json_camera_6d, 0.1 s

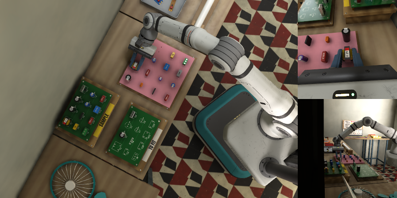R -62 -149 1426, -36 76 54, -89 -46 4, 25. Camera 1430, 0 -9 -100
{"arm": {"position": [-0.062, -0.149, 1.426], "rotation": [-0.279, 0.464, -0.841, -0.889, -0.456, 0.044], "gripper": 0.025}}

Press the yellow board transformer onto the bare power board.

{"arm": {"position": [-0.063, -0.149, 1.404], "rotation": [-0.280, 0.465, -0.840, -0.889, -0.456, 0.044], "gripper": 0.001}}
